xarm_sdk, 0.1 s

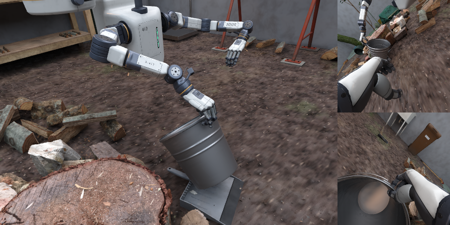R 566 -164 354, 14 3 -99, 97 21 14, 0, tips 22 41 124, 22 57 122, 3 52 114, -11 46 114, -27 82 109. L 336 420 359, -1 -11 -99, 0 99 -11, 60, tips 14 -9 124, 21 -84 125, 4 -85 126, -12 -85 122, -28 -87 109. Camera 955 -737 849, -60 58 -55, 72 69 -7
right.set_servo_cartesian([566.2, -164.5, 353.7, 172.0, 0.2, 102.1])
right.set_gripper_position(0)
right.move_thumb(22.0, 41.5, 123.7)
right.move_index(22.0, 57.3, 122.2)
right.move_middle(3.1, 52.1, 113.9)
right.move_ring(-10.9, 45.5, 114.2)
right.move_little(-27.3, 82.3, 109.2)
left.set_servo_cartesian([336.2, 420.3, 359.2, -173.7, -0.7, -180.0])
left.set_gripper_position(533)
left.move_thumb(14.5, -9.0, 123.9)
left.move_index(20.9, -83.8, 125.4)
left.move_middle(4.0, -84.5, 125.6)
left.move_ring(-12.4, -85.3, 121.9)
left.move_little(-27.7, -86.7, 109.0)

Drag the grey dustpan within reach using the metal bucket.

right.set_servo_cartesian([565.0, -164.5, 355.7, 172.9, 0.0, 102.1])
right.move_thumb(21.2, 74.6, 105.4)
right.move_index(20.5, 43.1, 115.5)
right.move_middle(6.4, 39.3, 105.0)
right.move_ring(-11.5, 45.3, 114.6)
right.move_little(-27.1, 82.2, 109.2)
left.set_servo_cartesian([336.2, 420.4, 359.3, -173.7, -0.7, -180.0])
left.move_thumb(14.5, -8.9, 123.9)
left.move_index(20.8, -84.0, 125.4)
left.move_ring(-12.5, -85.1, 121.9)
left.move_little(-27.7, -86.6, 108.8)
